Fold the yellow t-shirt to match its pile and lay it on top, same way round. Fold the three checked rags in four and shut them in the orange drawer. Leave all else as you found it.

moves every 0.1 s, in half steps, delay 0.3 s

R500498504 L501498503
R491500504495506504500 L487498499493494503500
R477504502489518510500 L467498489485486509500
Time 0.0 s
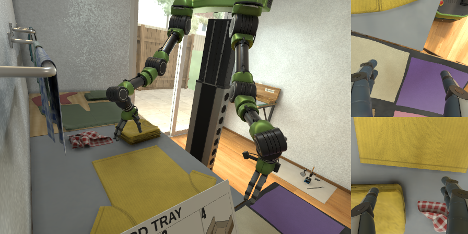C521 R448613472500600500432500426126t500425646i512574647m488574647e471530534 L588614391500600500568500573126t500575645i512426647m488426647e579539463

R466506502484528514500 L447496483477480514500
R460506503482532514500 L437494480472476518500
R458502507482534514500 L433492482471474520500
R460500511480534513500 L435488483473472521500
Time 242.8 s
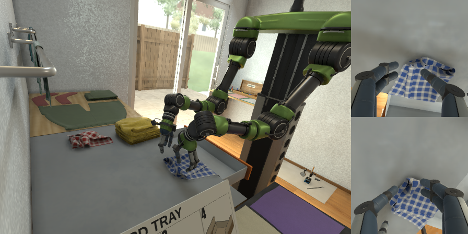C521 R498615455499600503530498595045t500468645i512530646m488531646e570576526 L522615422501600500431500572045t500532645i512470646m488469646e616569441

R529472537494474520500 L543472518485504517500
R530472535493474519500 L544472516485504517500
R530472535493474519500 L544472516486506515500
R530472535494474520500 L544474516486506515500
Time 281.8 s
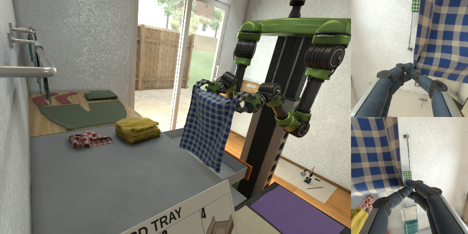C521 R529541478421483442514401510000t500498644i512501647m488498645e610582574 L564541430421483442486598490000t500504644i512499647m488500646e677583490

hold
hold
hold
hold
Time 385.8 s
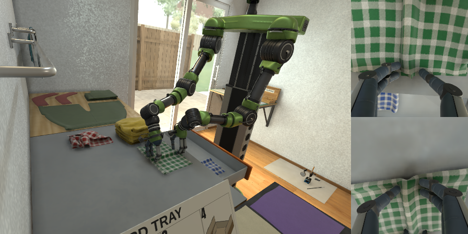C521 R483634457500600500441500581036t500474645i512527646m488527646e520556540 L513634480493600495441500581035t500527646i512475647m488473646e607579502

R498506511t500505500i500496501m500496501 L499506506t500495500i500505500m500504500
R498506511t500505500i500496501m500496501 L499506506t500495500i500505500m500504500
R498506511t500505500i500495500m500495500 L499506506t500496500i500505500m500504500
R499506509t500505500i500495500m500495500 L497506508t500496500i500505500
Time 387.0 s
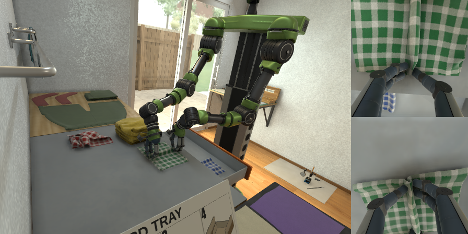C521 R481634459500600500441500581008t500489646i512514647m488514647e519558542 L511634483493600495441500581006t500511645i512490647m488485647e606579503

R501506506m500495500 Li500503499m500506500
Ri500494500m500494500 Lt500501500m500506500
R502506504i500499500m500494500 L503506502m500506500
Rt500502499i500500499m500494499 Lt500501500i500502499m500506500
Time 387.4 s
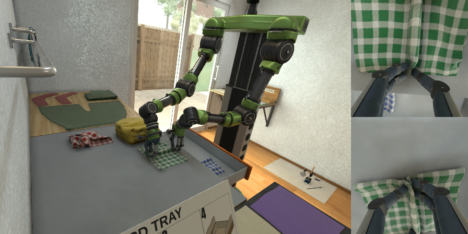C521 R481634460500600500441500581005t500488646i512510647m488510647e519558543 L511634483492600495441500580003t500510645i512491648m488489647e606579503

Rm500496499 Lm500506500
R503504502t500513494i500489495m500490495 Lm500506500
Rt500524487i500479491m500481490 Lt500493497i500507497m500505497
Rt500531480i500474486m500475485 Lt500481491i500516493m500512493
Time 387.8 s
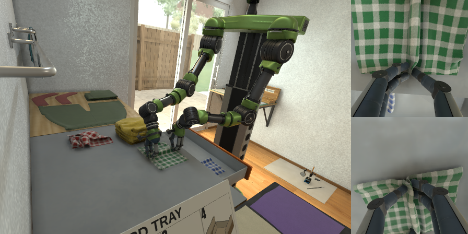C521 R481634460500600500441500581004t500488646i512510647m488507647e519558543 L511634483492600495441500581001t500512645i512492648m488495647e606579503

R501504503i500475487m500476486 Lt500471483i500524487m500520487
Rt500530481 Lt500470481i500526485m500522486
Lt500474484m500520488
Lm500516490
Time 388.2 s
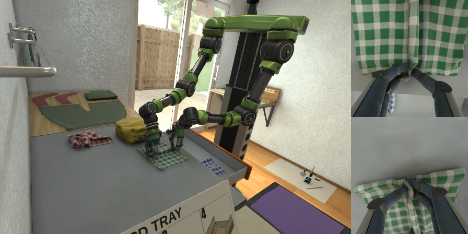C521 R481634460500600500441500581000t500490645i512507646m488506646e519558543 L511634483492600495441500581000t500507643i512495646m488499645e606579503

Li500524487
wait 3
Li500523487m500515491
R502502501t500521488i500485492m500485492 L506504499t500484490i500515491m500506495
R503502499t500498498i500507499m500507499 L507504497t500507500i500492499m500483502
R506502499t500477501i500526501m500525501 L508504495t500526503i500475501m500470504
R507502497t500471501i500528501m500527501 L508502495t500532504i500472502m500465504
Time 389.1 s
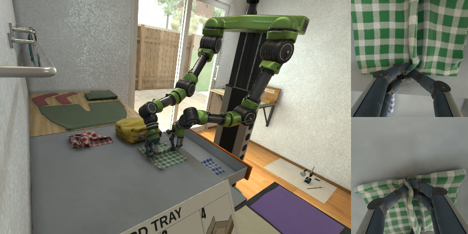C521 R481634460500600500441500581000t500490645i512507646m488506646e519558543 L511634483492600495441500581000t500506642i512494646m488503643e606579503

R508500495t500472502i500531501m500533501 L508500495t500534503i500468501m500474503
R507502497t500487500i500524499m500527499 L508504495t500526500i500475499m500474500
R505504496i500518499m500521498 L508506495t500518499i500481498m500479499
R505502496i500512499m500514498 L506504494t500511499i500492499m500481499
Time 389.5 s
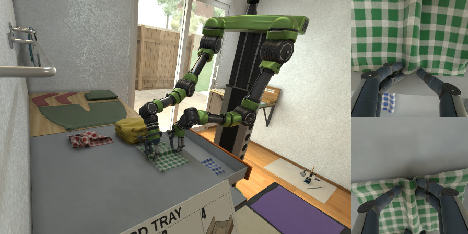C521 R482634459500600500441500581048t500465645i512531646m488529646e520558542 L512634482492600495441500581044t500533645i512469647m488474646e607579503

R505502496t500502500i500501500m500501500 L506504494t500499500i500503500m500501500
R507502497t500507499i500491501m500488501 L506502494t500481499i500516500m500517499
R507502497t500514497i500483500m500480500 L508502495t500467495i500525497m500529496
R508504495t500520495i500479499m500477499 L508504495t500462490i500529495m500532493
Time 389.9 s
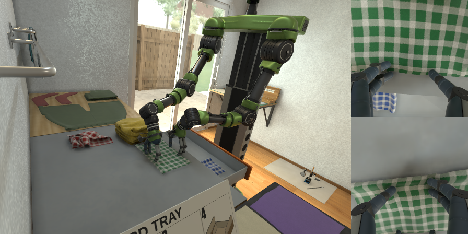C521 R482634458500600500441500581066t500463645i512546645m488548645e520557541 L512634481493600495441500581076t500549644i512454646m488457645e607579503

R508504495t500514497 L508502495t500473492i500522495m500523494
R508502495t500507500 L506500494t500510505i500495503m500489504
R507502497t500500502i500495501m500496501 L505498496t500526508i500481504m500474506
R508502495t500498502i500498501 L505498496i500479504
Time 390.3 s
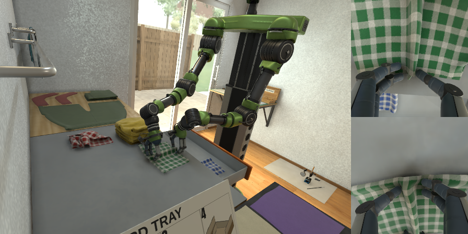C521 R483635457500600500441500581029t500481641i512527645m488527645e520557541 L513635480493600495441500581009t500512637i512482642m488489640e608580503

R508502495t500498502i500500502 L506502494t500517502i500486501m500481502
R508504495 L506504494t500511501i500494501m500488501
R508504495t500498501m500500501 L506504494m500491501
R508506495 L506504494t500505500m500492501
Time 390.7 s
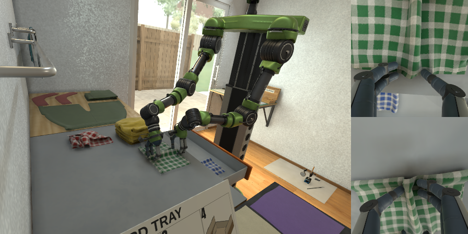C521 R483635456500600500441500581026t500481643i512523645m488524645e520556540 L514634479492600495441500581052t500535645i512465646m488467646e608580503

R508504495 L506504494t500503500
R508504498t500499501i500501501 L508506495
R507504500t500499501 Lt500500501m500497501
L506504499t500499500
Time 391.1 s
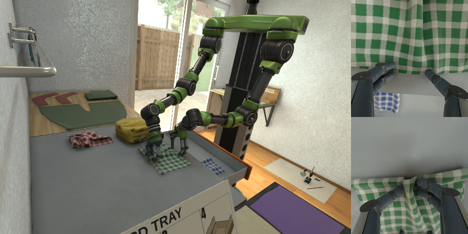C521 R484634455500600501441499581028t500479644i512524646m488524646e520555539 L515634478492600495441500581063t500542645i512463647m488461646e608580502

Lt500498500
Lt500497500m500498501
R503504502 Lt500497500
Lt500497500m500498501
Lt500497500m500499501
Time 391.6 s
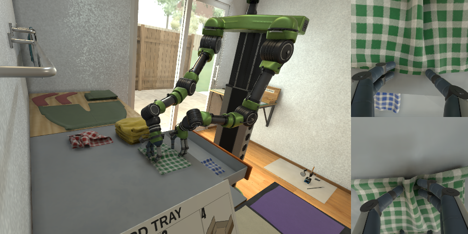C521 R485634455500600500441500581029t500478645i512524646m488525646e520555539 L515634478493600495441500581061t500541646i512463647m488461647e608580502

Lt500497500
hold
Lm500499501
hold
Lm500500501
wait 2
R503500502t500499500 L502502501t500498500i500502500m500502500
R503496502 L500500500503500499500t500496499i500503499m500503499
R503492502498498499500t500497500m500500501 L500496500504498498500t500493499i500506499m500506499
R502490501t500496500 L497492501t500492499i500506499m500507499
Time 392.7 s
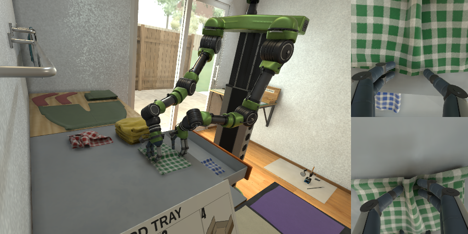C521 R485634455500600500441500581029t500478645i512524646m488524646e520555539 L515634477493600494441500581057t500537646i512463647m488462647e608580502

R498490499m500501500 L494492499502500497500
R497492498 L489494498501500494500t500497500i500503500
R495496497 L485498498501500494500t500507501i500496501m500496501
R493498496 L483498497503500495500
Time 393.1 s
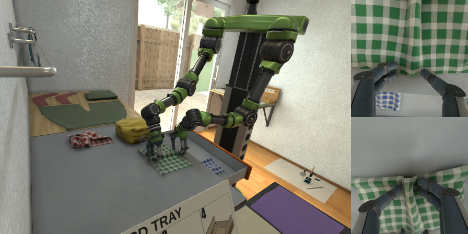C521 R485633454500600500440500580033t500475645i512525647m488525647e520556539 L515633477494600496440500580044t500530645i512469646m488468646e607579502

L489500498502500497500
Lm500498500
R501498503
L502498501
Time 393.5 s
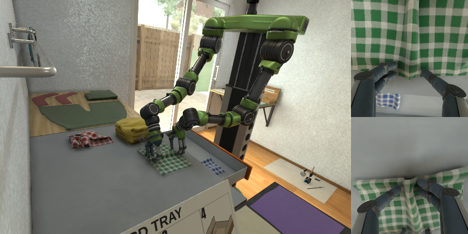C521 R483633453500600500440501580034t500474645i512525647m488525646e519554538 L512633476498600498440500580053t500536646i512466647m488465647e603578500

hold
R502500501 L502500501
R502504501 L502504501
R502506501 L502508501
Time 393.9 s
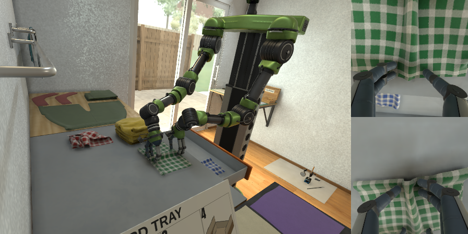C521 R483633454500600500440500580034t500474645i512525647m488525646e519554538 L512633476498600498440501580054t500536646i512465647m488464647e602578500

R503508502 L502510501
R502508504 L502508501
R502508504 L501510503
R501510503 L502508501
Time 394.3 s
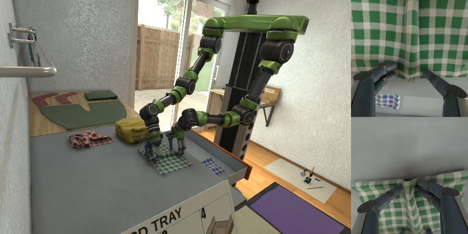C521 R483634453500600500440500580034t500474645i512525647m488525646e518553537 L512634476498600498440501580054t500537646i512465647m488464647e602578500

R502508501i500501500 L502506501
hold
Rt500500501m500500501
R502508504
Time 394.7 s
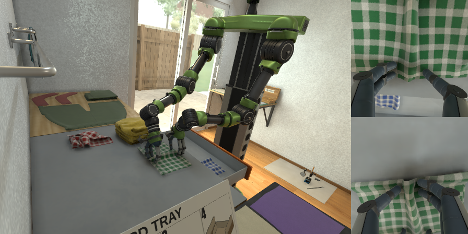C521 R483634453500600500440500580034t500474645i512524646m488525646e518552536 L512634476498600497440501580054t500536645i512465647m488464646e602578500

Lt500501500m500501501
Rt500499501
Ri500500501
R502508504t500505500i500496500m500495500 Lt500495500i500505500m500505500
hold
R502506504t500506500i500495500m500495500 Li500505500
Rt500505500i500496500m500495500 Lt500495500i500506500m500505500
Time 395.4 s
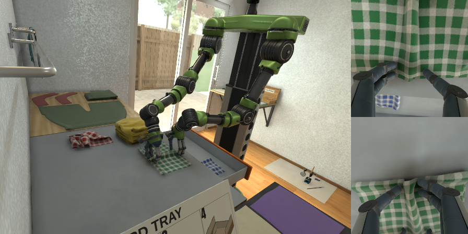C521 R483634453500600499440501580033t500475646i512525647m488525647e518552536 L512634476498600497440501580054t500536645i512466647m488465647e602578500

Rt500505500i500496500m500495500 Lt500495500
Rt500505500i500496500 Li500506499m500504500
Rt500505500i500496500m500496500 Lt500495500i500506499m500504500
Rt500505500i500496500m500496500 Lt500495500m500504500
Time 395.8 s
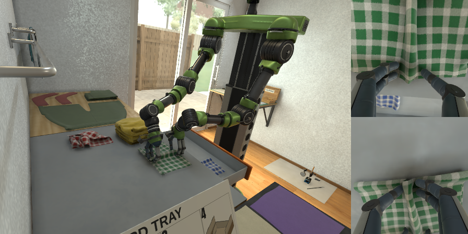C521 R483634453500600499440501580021t500481645i512519646m488519646e518552536 L512634476498600497440501580043t500531645i512472647m488469646e602578500

R501508506t500505500i500496500m500496500 Li500504500m500504500
Rt500505500i500496500m500496500 Lt500496500i500504500
Rt500504500i500496500m500496500 Lt500496501i500504501m500504501
R504506505t500504500i500496500m500496500 Lt500496500i500504500
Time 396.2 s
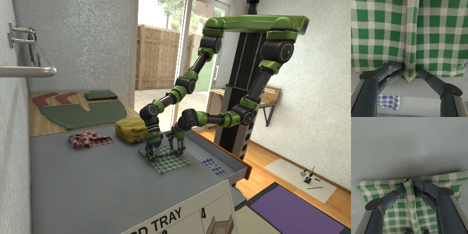C521 R483634453500600499440501580011t500487645i512515646m488515646e518552536 L512634476498600498440500580034t500526645i512477646m488472646e602578500

Rt500499500i500496500m500495500 Lt500496500i500504500m500504500
Ri500495500m500495500 Lt500495500i500505500m500504500
R501508506i500495500m500495500 Lt500495500i500505500m500504500
Ri500495500m500495500 Lt500496500i500505500m500504500
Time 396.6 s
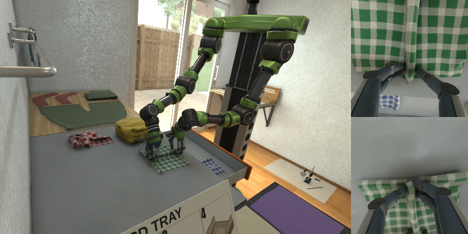C521 R483634453500600499440501580006t500490646i512513647m488512647e518552536 L512634476497600498440500580026t500522645i512481647m488476646e602578500

Ri500495500m500494500 Lt500496500i500505500m500504501
R505506503i500494500m500494500 Lt500496500i500505500
Ri500494500m500494500 L502508501t500496501i500505500m500503501
Rt500501500i500493499m500499499 L502508501t500496501i500505500m500504501
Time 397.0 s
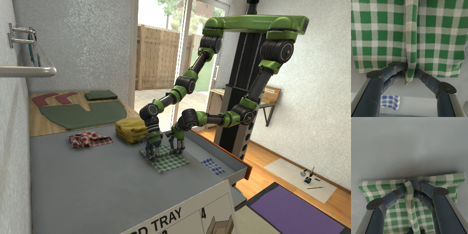C521 R483634453500600499440501580005t500487646i512509647m488509647e518552536 L512634476497600498440500580016t500517645i512486647m488480646e602578500

Ri500492499 L502506501t500496501i500506500m500504501
Rt500510496i500491496m500491496 Lt500495500i500506499m500504500
R502506504t500522489i500483491m500481491 Lt500494500i500507499m500505500
Rt500532481i500476485m500473486 Lt500499499i500507499m500505500
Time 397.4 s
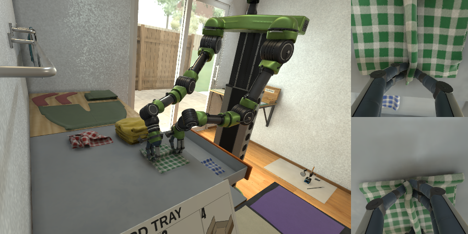C521 R483634453500600499440500580004t500485646i512506648m488507647e518552537 L512634476497600498440500580008t500513646i512491647m488485647e602578500

R502506504t500531481i500475485m500473485 L504506500i500503499m500505500
Lm500506499
Lm500506500
R501506506 Lt500499500
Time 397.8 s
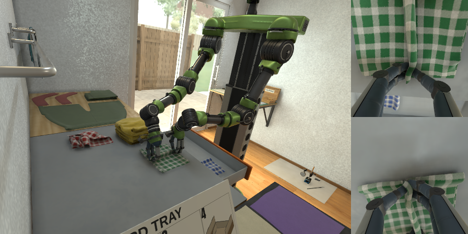C521 R483634453500600499440501580000t500488644i512504647m488504647e518552537 L512634476497600498440500580004t500512646i512493648m488488647e602578500

Lm500505500
Lt500497499i500504498m500502499
Lt500484493i500514494m500511495
Lt500474485i500523488m500519489
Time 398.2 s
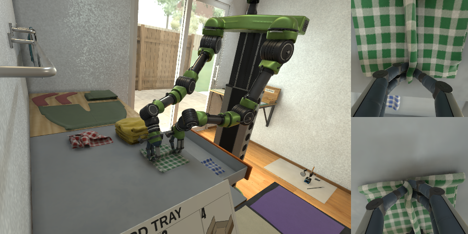C521 R483634453500600499440501580000t500488644i512504647m488504646e518552537 L512634476498600497440501580003t500513646i512493648m488492647e602578500

Lt500469481i500527485m500523487
hold
L502506504t500471482
hold
hold
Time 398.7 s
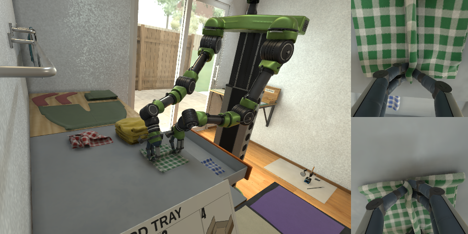C521 R483634453500600499440501580000t500488644i512504647m488504646e518552537 L512634476497600497440501580000t500510644i512494647m488495645e602578500

hold
L502508504
hold
L503506502
hold
hold
hold
hold
L502508504
hold
L502506504
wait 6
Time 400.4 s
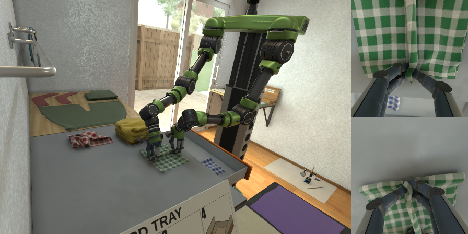C521 R483634453500600499440501580000t500488644i512504647m488504646e518552537 L512634476497600497440501580000t500510644i512494647m488495645e602578500

hold
L503508502
hold
hold
L502506504
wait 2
R501494506 L503492502499502502500
R502480508502502501500 L502478501497502505500
R502466508m500475486 L502464501496502507500
R503456507498502503500 L502458504496500507500t500473483
R504454505498500503500i500476486 L504456505496500507500
R502454504497500505500 L504456505496500507500
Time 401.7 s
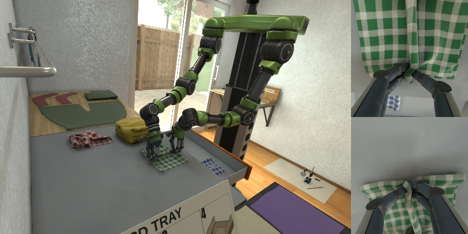C521 R483632454500600500441500581000t500488644i512504647m488504647e519555539 L511632476495600496441500581000t500509643i512495646m488495645e603578500

R502456504 L505458503496500507500
R501456503498500503500 L503458502497500505500
R502456501498500503500 L503458502497500505500
R503456502497500505500 L503458502497500505500i500524486
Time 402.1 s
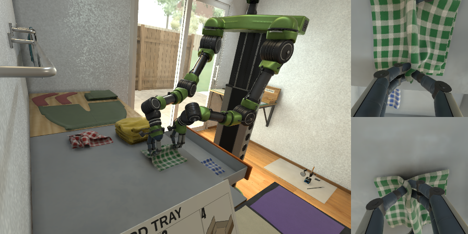C521 R484625455498600499441500581000t500488644i512504647m488504647e522558542 L512624476491599494441500581000t500508643i512495646m488495645e605579501

R502456504 L505458503494500506500
R502456504495500504500 L505458503494500506500
R504458505495500504500 L505458503494500506500
R504458505494500506500 L507460504496500507500
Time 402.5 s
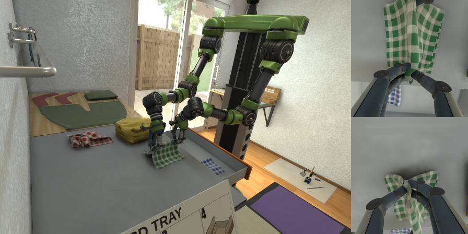C521 R484618455495600497441499581000t500488644i512504647m488504647e523560543 L512618476488599491441500581000t500508643i512495646m488495645e607579502

R506460506496500507500 L508460505496500507500t500475485
R506458506496500507500 L508460505496500507500
R508460505495500508500 L508460505496500507500
R508460505495500508500 L508460505496500507500
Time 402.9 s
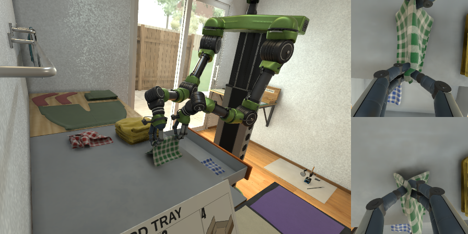C521 R484611455493600494441500581000t500488644i512504647m488504647e525562545 L513611476484598488441500581000t500507642i512495646m488494646e608580503

R508460505495500508500 L508460505493500507500
R506462506494500506500 L508464505494500506500
R504472505 L507474504495500504500
hold
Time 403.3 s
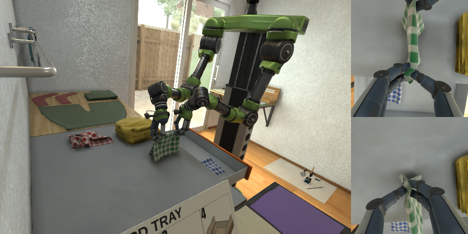C521 R485604456488599492441500581000t500488644i512504647m488504647e527565547 L514604477480597486441500581000t500507642i512495646m488494646e610580503

hold
hold
hold
hold
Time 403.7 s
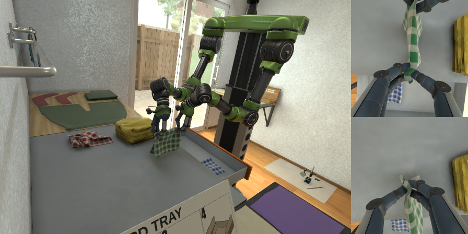C521 R486601456487599490441500580000t500488644i512504647m488504647e527565548 L514601477479596484441501581000t500507642i512495646m488494646e610580504

hold
hold
hold
hold
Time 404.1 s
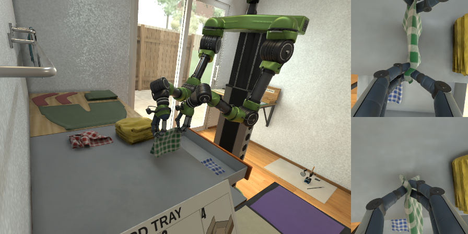C521 R486601456487599490441500580000t500488644i512504647m488504647e527565548 L514601477479596484441501580000t500507642i512495646m488494646e610580504

hold
hold
hold
hold
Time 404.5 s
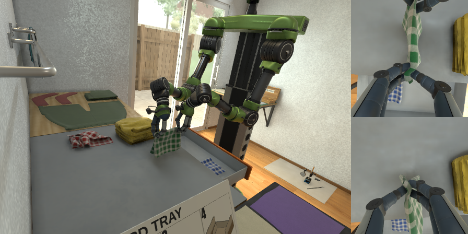C521 R486601456487599490441500580000t500488644i512504647m488504647e527565548 L514601477479596484441501580000t500507642i512495646m488494646e610580504

hold
hold
hold
hold
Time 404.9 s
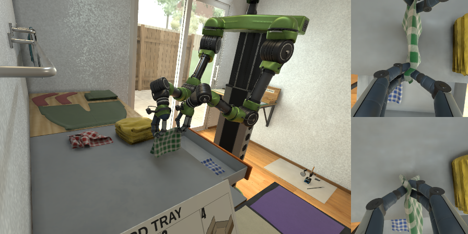C521 R486601456487599490441500580000t500488644i512504647m488504647e527565548 L514601477479596484441501580000t500507642i512495646m488494646e610580504

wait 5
R518500513498500503500 L517500515499500502500
R532502527496500502500 L534500528496500502500
R547504539493502503500 L548502540494500501500
R552502542493502503500 L553502543494500501500
R553502543493500503500 L552502542494502501500
R552504542493500503500 L550504541494502501500
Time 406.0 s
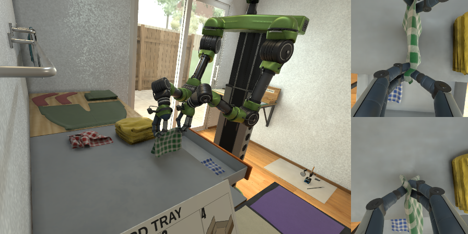C521 R489602459486598489441501580000t500488644i512504647m488504647e531569552 L517601479478596483441501580000t500507642i512495646m488494646e615581506

R551506539493500500500 L550504541494500501500
R551506539493500500500 L550504541493500500500
R550504541493500500500 L552504542493500500500
R552504542493500503500 L552504542494500501500
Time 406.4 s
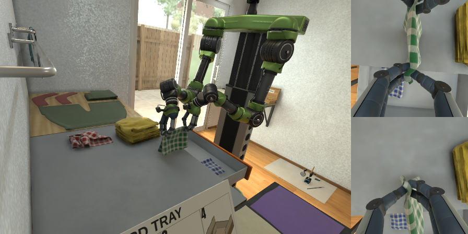C521 R497602465484598485441503581000t500488644i512504647m488504647e537574561 L526602486477595480441503581000t500507642i512495646m488494646e625583510

R552504542493500503500 L552504542493500503500
R553506540493500503500 L553504540493500503500
R550506541493502503500 L550504541494502501500
R550506541494502501500 L550504541494502501500
